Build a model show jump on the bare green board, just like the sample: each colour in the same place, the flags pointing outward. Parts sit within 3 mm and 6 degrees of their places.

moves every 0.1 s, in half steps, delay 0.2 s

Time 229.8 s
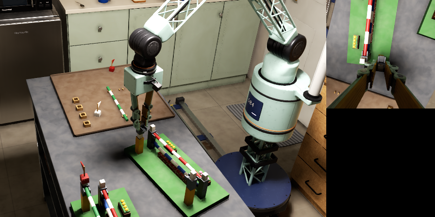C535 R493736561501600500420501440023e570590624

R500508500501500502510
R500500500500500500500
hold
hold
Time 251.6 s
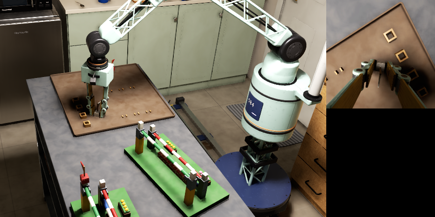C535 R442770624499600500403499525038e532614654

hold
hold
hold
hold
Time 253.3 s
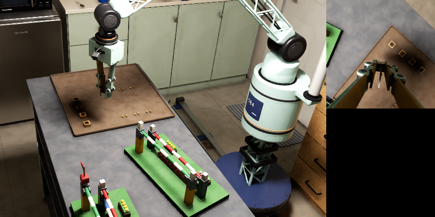C535 R453733609498600500419498558023e551593650

R554470431499536496500
R555474428499536498500
R556476430499536498500
R558480429499536498500
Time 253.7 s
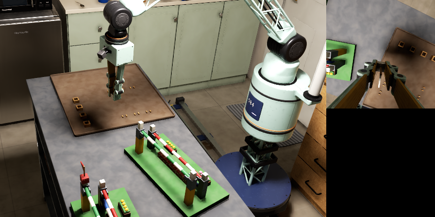C535 R465725594499600500438499578023e560587644

R557484428497536499500
R556486426497536499500
R557488428497536499500
R557490428499536496500
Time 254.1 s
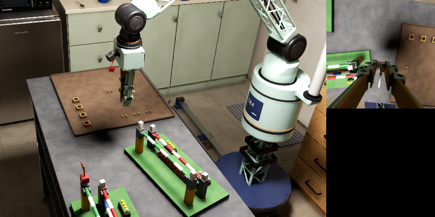C535 R478720578498600501463498593023e568584636

R557492428499536496500
R557494428497536499500
R559494427497536499500
R559492427497536499500
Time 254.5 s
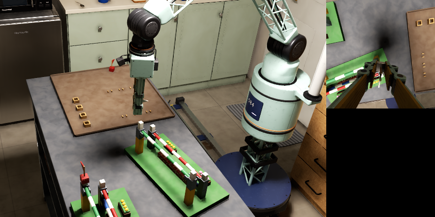C535 R491718562499600501491499600023e575583628

R557496428497536499500
R557496428497536499500
R556496426497536499500
R556496426497536499500
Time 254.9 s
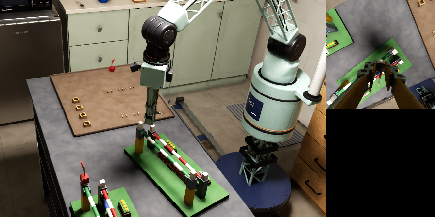C535 R505716544498600501523499597023e583584618

R559498427497536499500
R559498427497536499500
R557500428497536499500
R557504428497536499500
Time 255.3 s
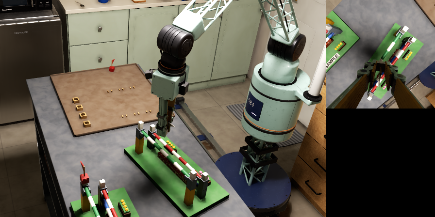C535 R516715529499600501546500589023e588585612

R559504427497536499500
R559506427497532499500
R555510428497526499500
R548516438497516499500
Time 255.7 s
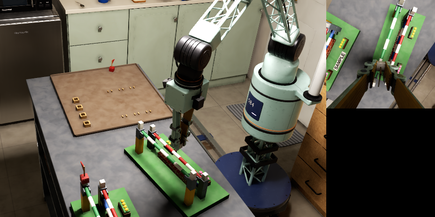C535 R529716513499600501569500572023e594589603

R540520449497510499500
R525526466
R514530481
R506526493497500499500
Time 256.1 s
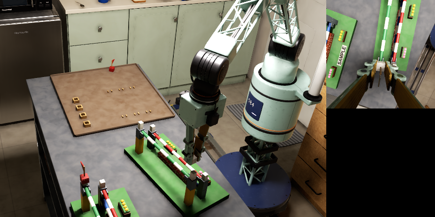C535 R540719499499600501579500561023e598595594

R500520500
hold
R501502502
hold
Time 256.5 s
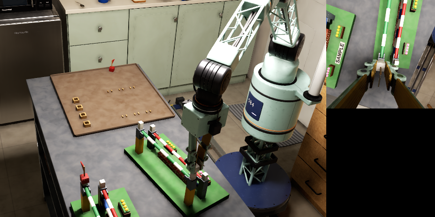C535 R542725497499600500580500561023e598597591

hold
R499502498
R500506500
R500510500497500499500
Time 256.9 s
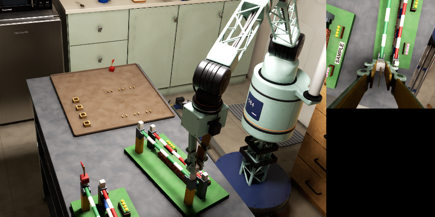C535 R542725497499600500580501561023e598597591

R500510500
R500508500
R500510500
R500510500
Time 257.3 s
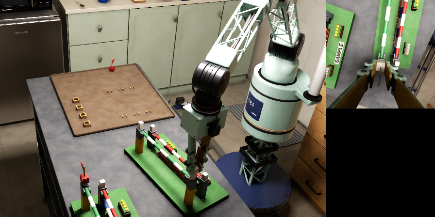C535 R542727497500600499580501561023e598597592

R500510500
R500510500
R500510500
R500508500
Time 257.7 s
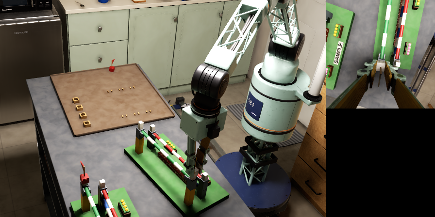C535 R542729497500600499580501561023e598598591

R500508500
R500508500
R500506500
R500500500
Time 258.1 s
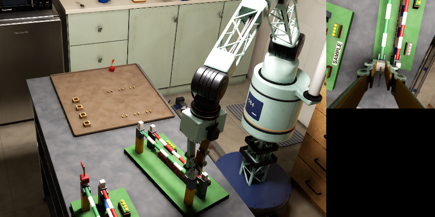C535 R542731497500600499580501561023e597598591

hold
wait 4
R500500500500500500515
R500500500500500500510
hold
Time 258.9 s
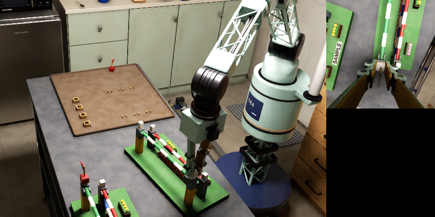C535 R542731497500600499580501561023e597598591

hold
hold
hold
R500492500
R500476500
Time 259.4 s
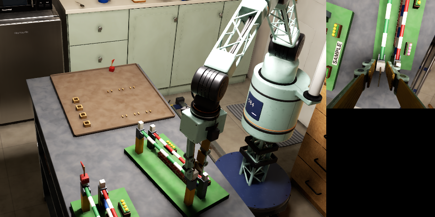C535 R542731497500600499580501561033e597598591

R501454502500500500485
R498434505
R494424517
R486422536502502499500
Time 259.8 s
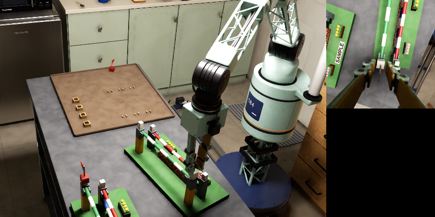C535 R542721497499600499580501561022e599595593

R476430557502506499500
R467444578502508499500
R462458593502510499500
R460472598502512499500
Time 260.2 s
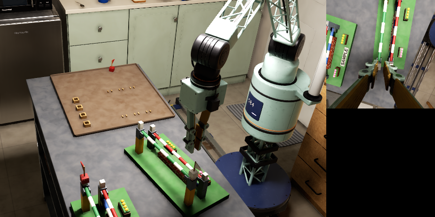C535 R537706509499600499582502558018e599585604

R456486600502512499500
R457494601502512499500
R457498601504512499500
R457504601504512499500
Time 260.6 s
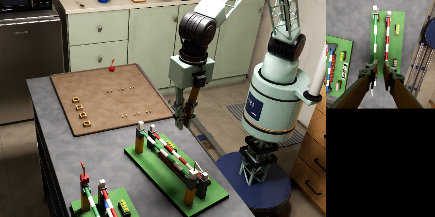C535 R528702531499600498587502550018e598575619

R457508601504512500500
R457512603504512500500
R457512601504512500500
R457516601504512500500
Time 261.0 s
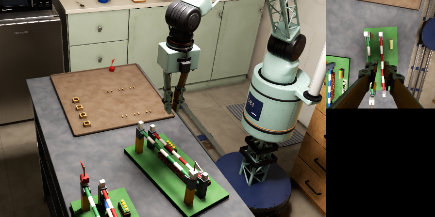C535 R519703551499600498590501543018e595571628

R458518601503512501500
R458520601503512501500
R456520600504512500500
R458522599504512500500
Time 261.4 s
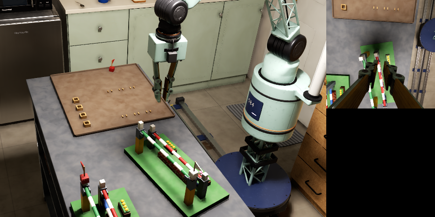C535 R510707574500600498594501534018e592567640

R458524599503512501500
R460524598503512501500
R457526597503512501500
R458526599504512500500
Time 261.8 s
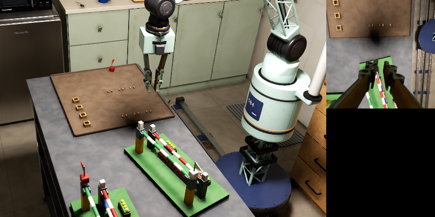C535 R501712596500600498597501525018e587566650

R458526599505514502500
R460528598503514503500
R460528598503512501500
R458528599503512501500
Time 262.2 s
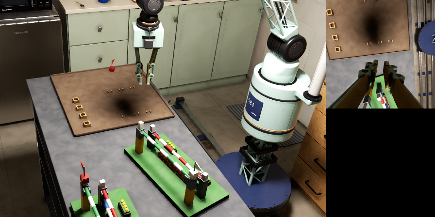C535 R492718617500600499599500516018e581566659

R457528597503512501500
R460526598503512503500
R460528598503512503500
R460528598503512503500
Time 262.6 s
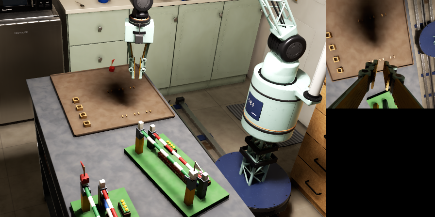C535 R483724639500600498600500506018e573568669

R458528599504512500500
R458528599504512500500
R457528597503512503500
R457528597503512503500
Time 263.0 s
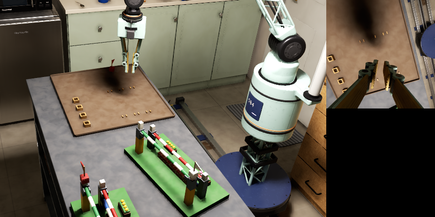C535 R474730661500600499600499497018e566572679

R459526596503512503500
R457528597503512503500
R458528599503512503500
R458528599503512503500
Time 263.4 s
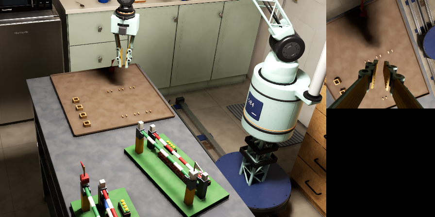C535 R465736683500600499599500488018e557577689

R455528598503512503500
R459526596503510503500
R459526592503508503500
R464524583503506503500
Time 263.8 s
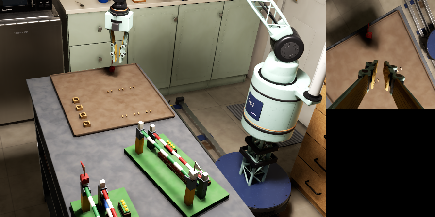C535 R455742705500600499598500479018e549584701

R470520570
R475516555
R480512540
R487508527
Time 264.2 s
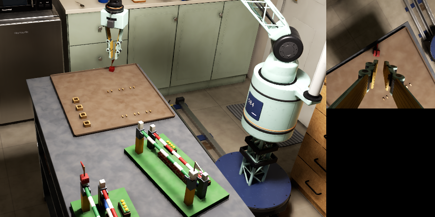C535 R449747722500600499597500475018e543591711

R493504514
hold
hold
hold
